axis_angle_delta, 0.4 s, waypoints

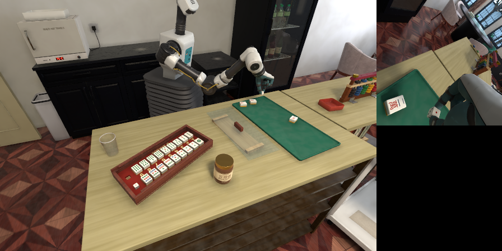R 637 -60 113, 15 0 -99, 38 92 6, 3, tips 15 35 124, 15 61 125, 6 45 62, -10 42 56, -22 41 51. Base. Camera 778 -1124 611, -42 69 -60, 86 50 -3

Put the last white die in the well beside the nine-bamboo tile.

position: -2.0 -10.3 2.6; rotation: 0.07 -0.38 -0.92 11.6; gripper: 0.0; thumb: 0.1 1.3 -0.4; index: 0.2 -1.3 -0.4; middle: 0.0 0.0 0.0; ring: 0.0 0.1 -0.1; little: 0.1 0.0 0.0
base: 0.0 0.0 0.0
